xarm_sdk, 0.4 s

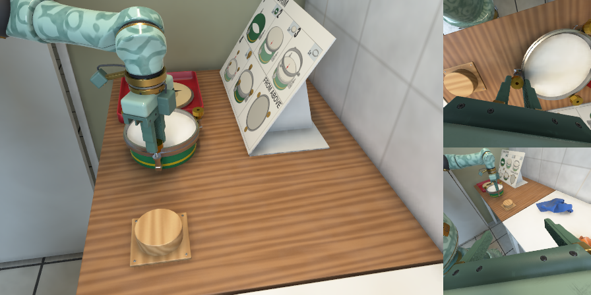R 361 -187 276, 35 81 -47, 94 -34 11, 110. L 432 401 90, 0 1 -100, 30 96 1, 25. Base. Camera 570 -142 504, -1 79 -62, 100 2 0
right.set_servo_cartesian([360.8, -186.6, 276.0, 166.9, -61.1, 81.8])
right.set_gripper_position(850)
left.set_servo_cartesian([432.2, 401.4, 90.2, 179.5, 0.0, 162.8])
left.set_gripper_position(191)
base.move(0.0, 0.0, 0.0)

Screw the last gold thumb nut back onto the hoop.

right.set_servo_cartesian([360.7, -186.6, 276.0, 166.8, -61.2, 81.9])
left.set_servo_cartesian([431.4, 401.9, 86.7, 179.5, 0.0, 162.8])
left.set_gripper_position(118)
